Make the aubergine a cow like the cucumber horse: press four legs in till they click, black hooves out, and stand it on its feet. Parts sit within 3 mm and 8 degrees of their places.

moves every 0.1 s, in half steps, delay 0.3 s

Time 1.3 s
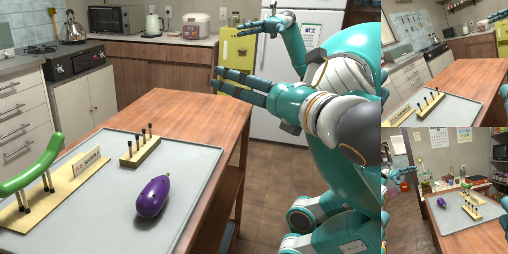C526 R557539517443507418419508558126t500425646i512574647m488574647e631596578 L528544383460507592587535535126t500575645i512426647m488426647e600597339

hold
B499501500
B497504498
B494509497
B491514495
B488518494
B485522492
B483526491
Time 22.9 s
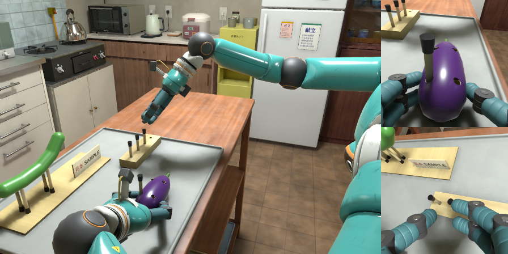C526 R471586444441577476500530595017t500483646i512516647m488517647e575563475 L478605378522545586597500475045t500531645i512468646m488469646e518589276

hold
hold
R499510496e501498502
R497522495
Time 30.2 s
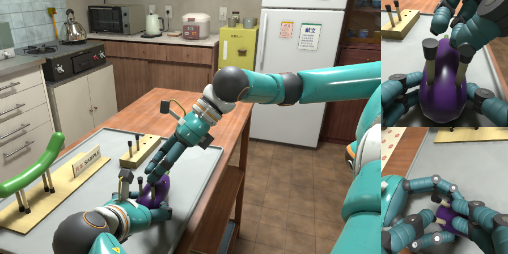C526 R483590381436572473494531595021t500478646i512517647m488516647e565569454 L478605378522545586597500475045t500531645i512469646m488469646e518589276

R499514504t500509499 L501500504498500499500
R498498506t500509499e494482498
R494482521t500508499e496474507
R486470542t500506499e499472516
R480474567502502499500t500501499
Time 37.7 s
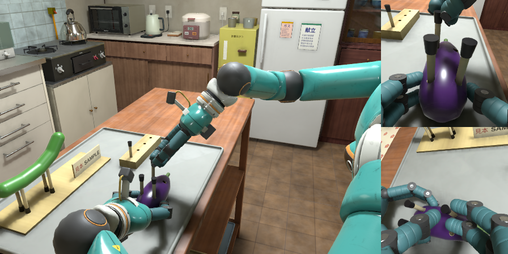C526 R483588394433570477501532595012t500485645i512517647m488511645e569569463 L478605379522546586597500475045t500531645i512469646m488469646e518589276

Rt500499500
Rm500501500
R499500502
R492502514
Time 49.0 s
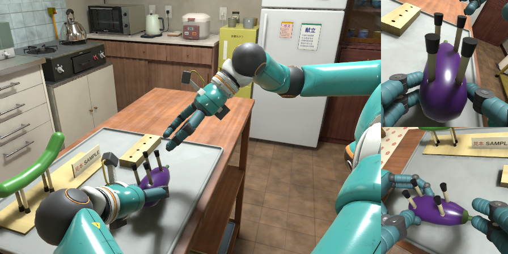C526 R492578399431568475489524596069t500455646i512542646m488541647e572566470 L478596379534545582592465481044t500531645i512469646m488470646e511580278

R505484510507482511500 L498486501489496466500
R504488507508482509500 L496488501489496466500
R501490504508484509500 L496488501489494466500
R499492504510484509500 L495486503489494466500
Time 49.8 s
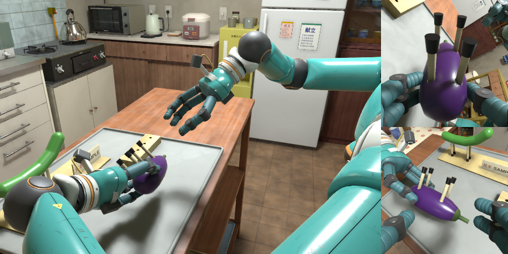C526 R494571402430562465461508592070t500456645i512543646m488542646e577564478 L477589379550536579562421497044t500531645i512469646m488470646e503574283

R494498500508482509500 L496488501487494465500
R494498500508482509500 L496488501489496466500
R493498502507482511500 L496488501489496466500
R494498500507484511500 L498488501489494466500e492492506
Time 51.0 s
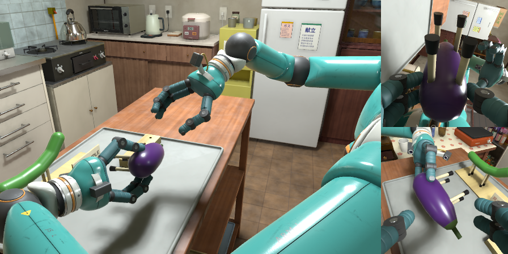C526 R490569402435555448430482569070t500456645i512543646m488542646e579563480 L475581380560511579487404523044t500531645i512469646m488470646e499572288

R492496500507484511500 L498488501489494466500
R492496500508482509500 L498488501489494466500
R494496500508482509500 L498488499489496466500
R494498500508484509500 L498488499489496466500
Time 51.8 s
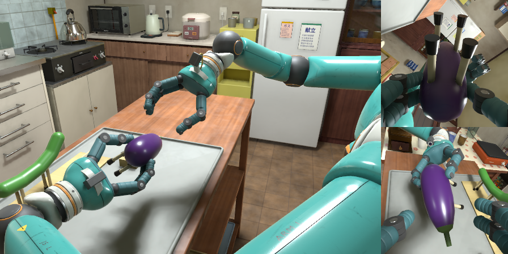C526 R487568402442554439418464546070t500456645i512543646m488542646e578562479 L473575380555493583439429535044t500531645i512469646m488470646e500570286

R498500499503492503500 L498488501491496468500e506480487
R498500501501496502500 L498490501490496470500e506480487
L500492500492496477500
L498492499496498484500
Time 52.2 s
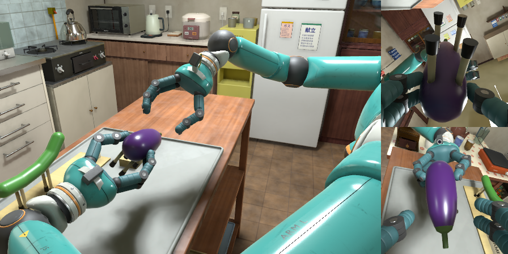C526 R486568401445554436417459537070t500456645i512543646m488542646e577562478 L473572380549487586422449537044t500531645i512469646m488470646e501567284

hold
R500500500 L500500500
L502500501500500500500
hold
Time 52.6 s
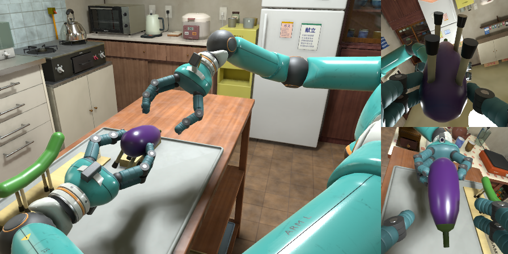C526 R486568402445553436417459537070t500456645i512543646m488542646e577563478 L472571381546484587416461537044t500531645i512469646m488470646e502565282

R499500498502500501500 L500500500
R493506489
R483514478502500501500t500504500i500496500m500496500
R476520470t500508500i500494500m500494500
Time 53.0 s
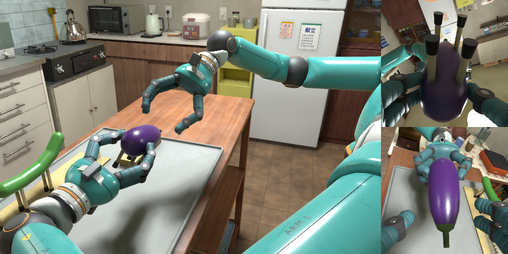C526 R486568401445554436417458537070t500456645i512543646m488542646e577562478 L473571381546484587416461537044t500531645i512469646m488470646e502565282

R472524467502500501500t500503500i500497500m500497500
R475522472t500509499i500493499m500493499e481498473
R481518480t500504500i500496500m500496500
R489510488t500505500i500495500m500495500
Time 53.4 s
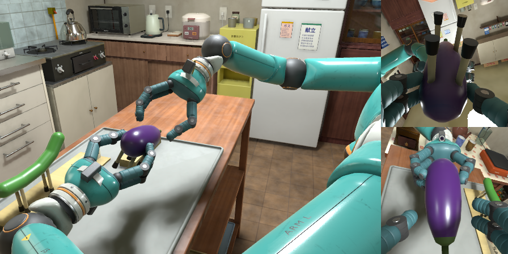C526 R481572396445554436417458536060t500461645i512539646m488538647e573563472 L473571381546484587416461537044t500531645i512469646m488470646e502565282

Rt500504501i500496501m500496501 Lt500467488i500526492m500528490
Rt500499500i500496500m500495500
R500500500t500499500i500496500m500495500
Ri500495500m500495500
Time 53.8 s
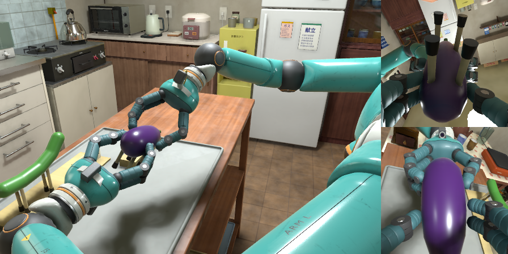C526 R478575393445554436417458536050t500466645i512533646m488533646e571563469 L472571381546484587416461537045t500531645i512469646m488470646e502565282

Rm500495500
Rt500505499m500497499
Rt500519496i500488497m500488497
Rt500530491i500480494m500480494 Lt500475492i500520494m500521493
Rt500532488i500476492m500476492 Lt500491499i500507499m500508499
Rt500533488i500474492m500474491 L499500498t500501500i500499500m500499500
Rt500532488 Lt500502500i500498500m500498500
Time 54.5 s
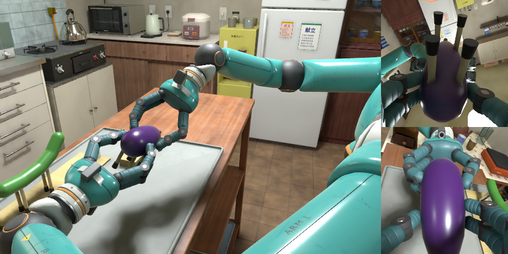C526 R478574393445554437417457536044t500467645i512529646m488528646e571563469 L473571380546484587416461537045t500531645i512469646m488470646e502565282

Lt500503500i500497500m500497500
Lt500503500i500496500m500496500
L501500498t500512500i500487500m500489500
R500498500 L493502488m500489500
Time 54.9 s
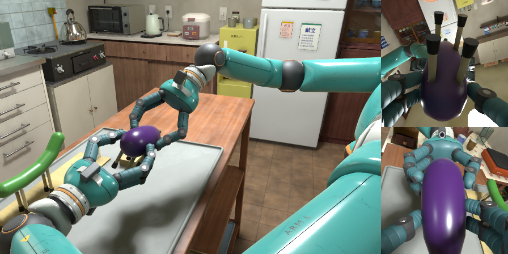C526 R478575392445554437417458536044t500468645i512529646m488528646e571563469 L472571380546484587416461537051t500534645i512466646m488467646e502565282

L487504473i500492500
R502504499502500494500 L482500449m500496500
R504510499502500488500 L483490430
R507520496502502478500 L498470429500498500500
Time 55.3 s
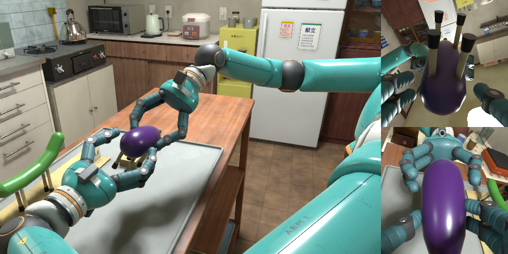C526 R478575393445554437417457536043t500468645i512529646m488528646e571563469 L471571377546484587416461537072t500545646i512455646m488456646e502565282

R509528497505502470500 L516454440e525444464
R512532495505502464500 L522456461e529468467
R512536495505504462500 L516470475e521490477
R510542495505504464500 L506486487
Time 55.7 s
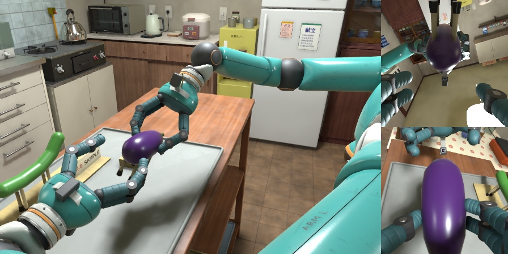C526 R480579392454564439412470536043t500468645i512529646m488528646e569561467 L471565363545484588415461537074t500546645i512455646m488455646e507556275

R507538496505502468500
R507540498503500476500
R502536499502500486500
R500522500500502492500
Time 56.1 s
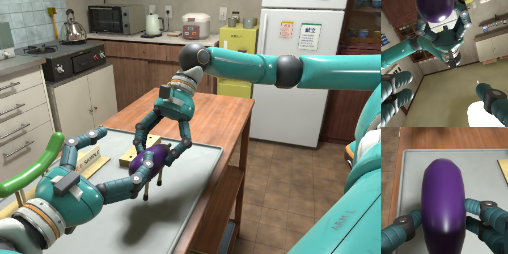C526 R483588391471576442407493537043t500468645i512529646m488528646e565558460 L473561360546484588415461537074t500546645i512455646m488455646e510554272

R500506500
L501500498
hold
hold
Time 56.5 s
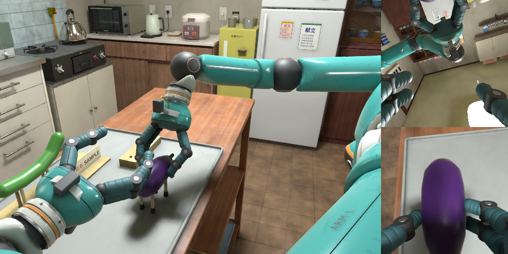C526 R483593391477579443407500538043t500468645i512529646m488528646e564559457 L473561360546484588415461537074t500546645i512455646m488455646e510554272

hold
hold
R499498502
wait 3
R500508500498500501500
R500514500496500501500
R501516502496500499500
R500512500
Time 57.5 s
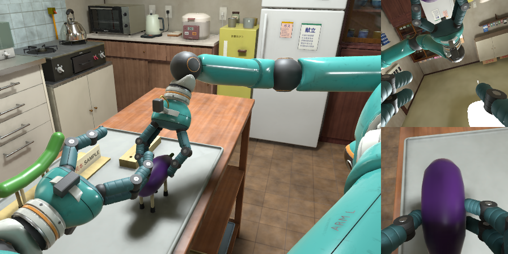C526 R483593391476579443407500538043t500468645i512529646m488528646e564560457 L473561360546484588415461537074t500546645i512455646m488455646e510554272

R500508500
hold
hold
R500500500t500524492i500480494m500480494
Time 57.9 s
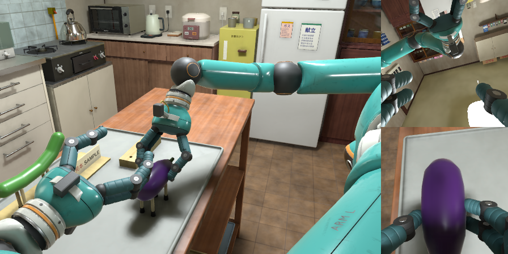C526 R483596391477577441407501538043t500468645i512529646m488528646e564562457 L473561360546484588415461537074t500546645i512455646m488455646e510554272

Rt500508499i500493499m500493499
Rt500499500i500501500m500501500
Rt500498500i500502500m500502500
Rt500497500i500503500m500503500
R502498501t500497500i500504500m500504500
R504490507t500488500i500513500m500514500
R506478516t500490500i500513500m500514500
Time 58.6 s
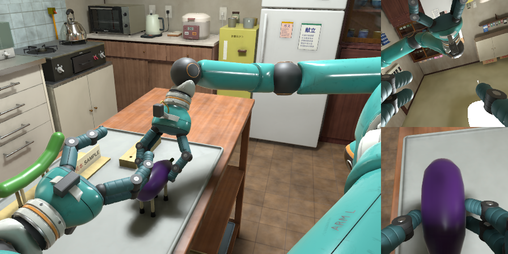C526 R483596392477578441407501538049t500465645i512531647m488530647e564562457 L473561360546484588415461537074t500546645i512455646m488455646e510554272

R510464528
R516452536
R526446539e517474541
R535446536e522474546
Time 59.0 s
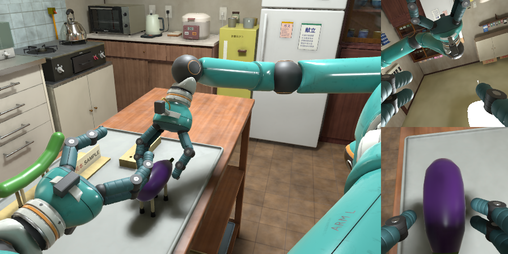C526 R484593394477578441407501538071t500455645i512543647m488543647e565560460 L473561360546484588415461537074t500546645i512455646m488455646e510554272

R546450528
R553456520
R545468511
R531480507
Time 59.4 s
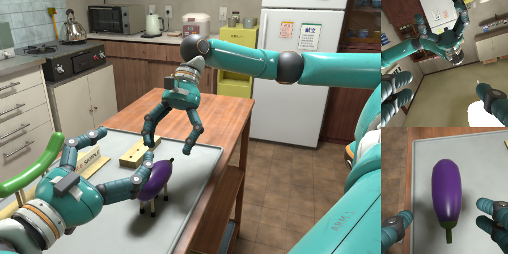C526 R491581402476578441408501538074t500454645i512545647m488545647e570555470 L473562360546484588415461537074t500546645i512455646m488455646e510555272

R516492503
hold
R500500500
hold
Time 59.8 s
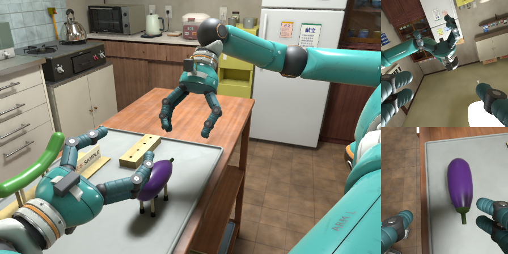C526 R499575405476577441408500538074t500454645i512545647m488545647e574554476 L473561360546484588415461537074t500546645i512455646m488455646e510555272

hold
hold
hold
hold
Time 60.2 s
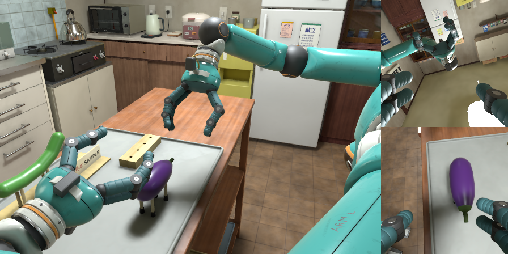C526 R499575405477577441407501538074t500454645i512545647m488545647e574554476 L473561360546484588415461537074t500546645i512455646m488455646e510555272

hold
hold
hold
hold
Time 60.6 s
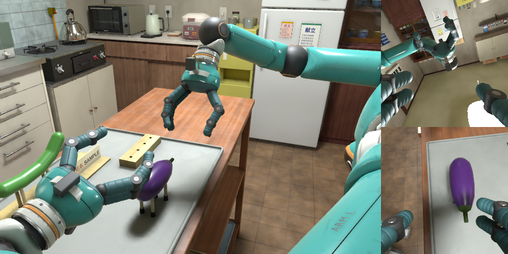C526 R499575405477577441407501538074t500454645i512545647m488545647e574554475 L473561360546484588415461537074t500546645i512455646m488455646e510555272

done
